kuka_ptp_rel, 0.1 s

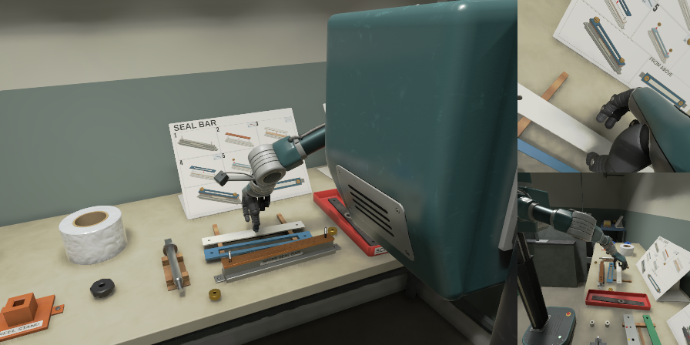R joints 78 11 -112 81 40 -62 97, 593 68 49, -1 2 -100, 100 -6 -1, 41, tips 15 19 125, 24 75 125, 6 75 125, -10 40 66, -21 39 59. Torso joints 765. Camera -214 289 526, 89 -27 -37, -31 -95 -5

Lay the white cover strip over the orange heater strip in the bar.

PTP_REL {A1 -0.72, A2 -0.23, A3 -0.08, A4 -0.73, A5 -0.56, A6 0.38, A7 0.10}
GRIP(40.7)
